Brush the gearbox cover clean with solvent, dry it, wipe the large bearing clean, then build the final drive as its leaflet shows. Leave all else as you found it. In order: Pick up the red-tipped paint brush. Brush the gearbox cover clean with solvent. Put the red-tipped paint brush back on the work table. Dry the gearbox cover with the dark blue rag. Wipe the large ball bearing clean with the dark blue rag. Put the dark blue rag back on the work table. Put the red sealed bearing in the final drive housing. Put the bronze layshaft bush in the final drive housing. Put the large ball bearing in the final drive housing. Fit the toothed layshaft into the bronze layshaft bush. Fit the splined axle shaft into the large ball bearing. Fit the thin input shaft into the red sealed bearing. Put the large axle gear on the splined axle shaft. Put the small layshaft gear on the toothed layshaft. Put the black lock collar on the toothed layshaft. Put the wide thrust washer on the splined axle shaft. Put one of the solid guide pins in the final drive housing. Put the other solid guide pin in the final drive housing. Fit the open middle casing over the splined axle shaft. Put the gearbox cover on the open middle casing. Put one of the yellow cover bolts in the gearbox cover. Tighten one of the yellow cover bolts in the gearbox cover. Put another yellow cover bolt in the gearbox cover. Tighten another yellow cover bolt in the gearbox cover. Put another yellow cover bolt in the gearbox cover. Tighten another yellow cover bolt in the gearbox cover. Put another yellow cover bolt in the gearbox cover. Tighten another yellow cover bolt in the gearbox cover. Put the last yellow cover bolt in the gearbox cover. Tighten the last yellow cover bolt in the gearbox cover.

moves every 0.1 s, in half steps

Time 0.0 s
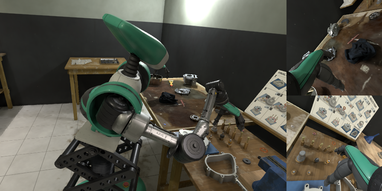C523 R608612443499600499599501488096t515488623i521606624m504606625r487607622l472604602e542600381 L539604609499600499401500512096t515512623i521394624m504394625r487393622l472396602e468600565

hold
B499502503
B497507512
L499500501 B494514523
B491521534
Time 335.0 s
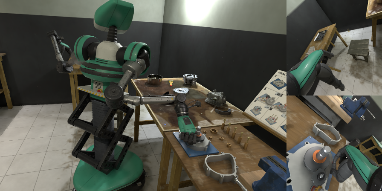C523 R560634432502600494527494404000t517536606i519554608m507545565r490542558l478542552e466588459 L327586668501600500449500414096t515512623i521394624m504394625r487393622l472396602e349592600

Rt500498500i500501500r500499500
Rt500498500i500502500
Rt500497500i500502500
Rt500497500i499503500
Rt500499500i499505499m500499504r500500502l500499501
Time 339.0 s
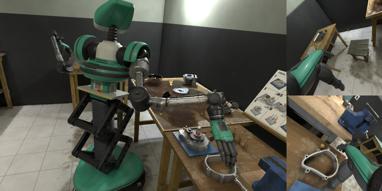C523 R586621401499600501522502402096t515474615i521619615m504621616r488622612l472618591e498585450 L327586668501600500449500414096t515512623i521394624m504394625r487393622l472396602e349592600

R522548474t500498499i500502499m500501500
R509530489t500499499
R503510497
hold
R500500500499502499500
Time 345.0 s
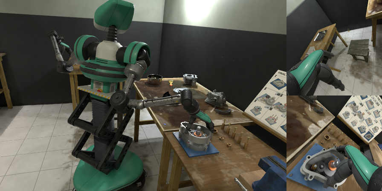C523 R573623444499600500597501524096t515484621i521612621m504611624r488609620l472602604e475596461 L327586668501600500449500414096t515512623i521394624m504394625r487393622l472396602e349592600

R497504500504500504500
R499506499
R499506499501500501500
R500504500
hold
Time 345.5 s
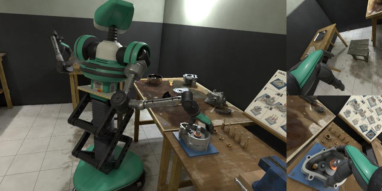C523 R573625444497600502597503524096t515484621i521612621m504611624r488609620l472602604e476596461 L327586668501600500449500414096t515512623i521394624m504394625r487393622l472396602e349592600

Rt498523503i500474506m502483502
hold
hold
R499502501499500501500
R499508501
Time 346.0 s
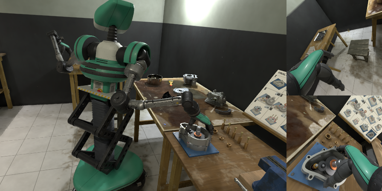C523 R573625444496600501597504524096t516484622i521612621m504610624r488609621l472602604e476596461 L327586668501600500449500414096t515512623i521394624m504394625r487393622l472396602e349592600

R499510501
R500508500
hold
hold
hold
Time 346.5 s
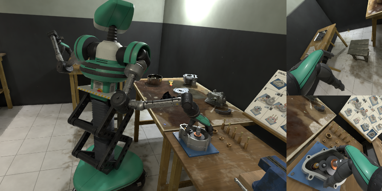C523 R573627444496600501597504524096t516484621i521612621m504610624r488609621l472602604e475597461 L327586668501600500449500414096t515512623i521394624m504394625r487393622l472396602e349592600

R500502500t498511502i500487504m501491501r498497501
Rt500501500i500500501m500500501r500500501l500501500
Rt500499499i500501499m500501499r500501499
Rt500498499i500500499m500501499r500501499l500501499
Rt500498499i500500499m500502498r499502498l500502499
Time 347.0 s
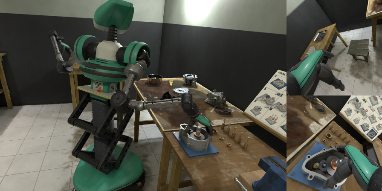C523 R573627444496600501597503524096t516482620i521614620m504612623r489610620l472602603e475597462 L327586668501600500449500414096t515512623i521394624m504394625r487393622l472396602e349592600

Rt500498498i500502498m500503498r499503498l500502499
Rt500493495i501507495m500507495r499508495l500509494
Rt499494496i501507495m500505496l501510492
Rt498496498i500503498
Rt500500499i500498501
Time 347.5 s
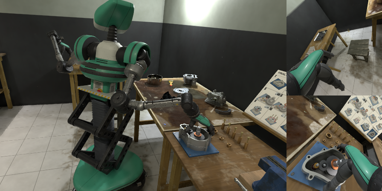C523 R573627444496600501597504524096t514475616i521620615m504619618r488619614l473611597e475597462 L327586668501600500449500414096t515512623i521394624m504394625r487393622l472396602e349592600

Ri500497502
hold
hold
R500472503t500493496i500506495m500506495r500506495l498508493
R502446511i500507495m500507495r500507494
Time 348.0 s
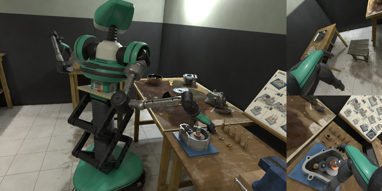C523 R573623444496600501597504524096t516472614i521621614m504622615r488622612l472615594e475596461 L327586668501600500449500414096t515512623i521394624m504394625r487393622l472396602e349592600

R507450553499502499500
R514472596500506500500m500502498l499504496e501514510
R518486621500510500500l499503497e509524516
R522490628500510500500e518524514
R528496629500512500500e532524511
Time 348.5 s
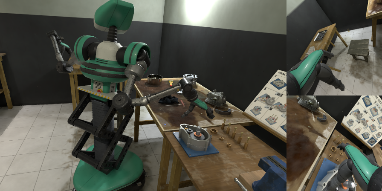C523 R577617471497600500598503517096t516469612i521625612m504625612r488626608l470621588e477599462 L327586668501600500449500414096t515512623i521394624m504394625r487393622l472396602e349592600

R532504628500516500500
R534508626501518499500
R534510626501520499500
R531510629501520499500
R528510629500518500500
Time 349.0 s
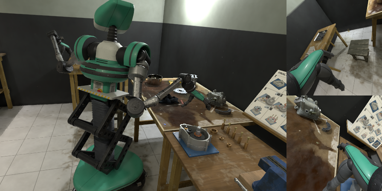C523 R586620505497600501600503500096t516469612i521625612m504625612r488626608l470621588e493606466 L327586668501600500449500414096t515512623i521394624m504394625r487393622l472396602e349592600

R522508628500518500500
R519508628500518500500
R516508631501516499500
R515508632501516499500
R512508632500516500500
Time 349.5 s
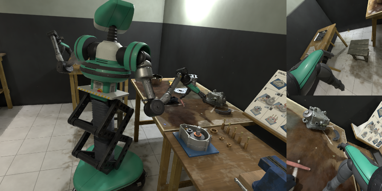C523 R591622539498600501599502484096t516469612i521625612m504625612r488626608l470621588e519611479 L327586668501600500449500414096t515512623i521394624m504394625r487393622l472396602e349592600

R511508631500516500500
R508508631500516500500
R504508632500518500500
R501508632500518500500
R498510632500518500500
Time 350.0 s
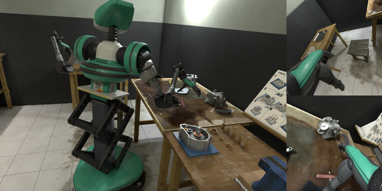C523 R592625573498600499595501467096t516469612i521625612m504625612r488626608l470621588e537612508 L327586668501600500449500414096t515512623i521394624m504394625r487393622l472396602e349592600

R495510631501520499500
R491510633501522499500e490486638
R489510634501520499500e482476638
R488512633500518500500
R493514626501514501500
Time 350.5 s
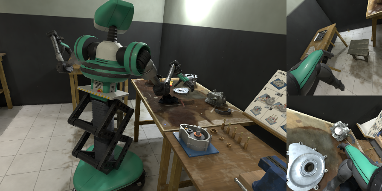C523 R591628608499600498587500450096t516469612i521625612m504625612r488626608l470621588e536606543 L327586668501600500449500414096t515512623i521394624m504394625r487393622l472396602e349592600

R497514613503508500500
R500512589
R500510562
R498508531
R500504508
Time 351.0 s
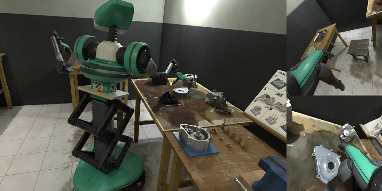C523 R591630625499600499586500448096t516469612i521625612m504625612r488626608l470621588e534594562 L327586668501600500449500414096t515512623i521394624m504394625r487393622l472396602e349592600

hold
hold
R501522499
R504544499
R501550499
